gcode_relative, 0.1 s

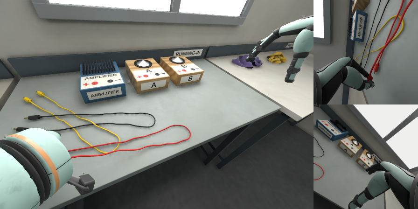R 429 -360 260, 0 0 -100, 100 0 0, 81, tips 13 -10 103, 18 89 104, 3 90 105. L 421 165 62, 0 54 -84, -100 -1 0, 4, tips 12 -25 106, 14 -46 106, 5 -37 55. Base. Head -17 25. Camera 256 -28 360, 67 -26 -69, -28 -96 10

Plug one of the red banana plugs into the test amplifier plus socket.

T2 G91 G1 X0.2 Y0.5 Z3.4 A-1.1 B-0.1 C0.0 S0.3
T2 M100 (thumb) 0.2 -1.8 -0.5
